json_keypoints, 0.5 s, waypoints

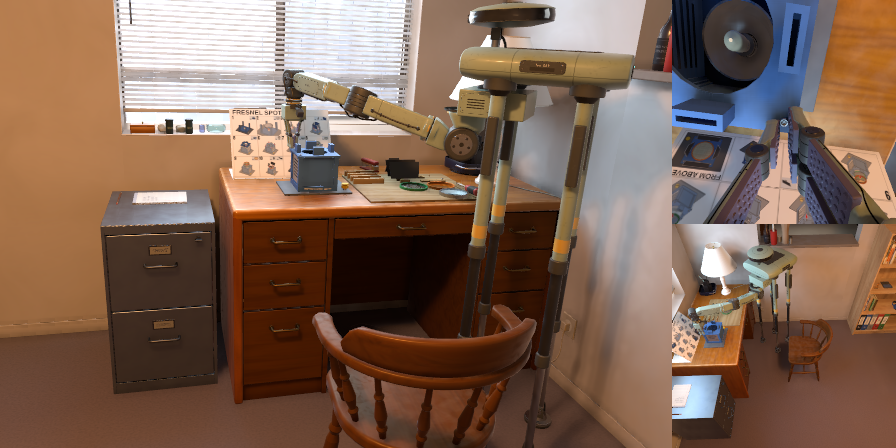R 902 -74 167, 0 0 -100, 65 76 0, 8. Base. Camera -252 1900 576, 41 -86 -31, -89 -45 5
{"arm": {"points": [902.5, -74.1, 286.6, 893.1, -84.9, 166.6, 911.2, -63.8, 166.5]}, "base": [0.0, 0.0, 0.000]}

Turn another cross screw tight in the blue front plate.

{"arm": {"points": [899.0, -76.2, 286.6, 888.8, -78.3, 166.6, 908.3, -74.0, 166.5]}, "base": [-0.6, 0.3, -0.001]}
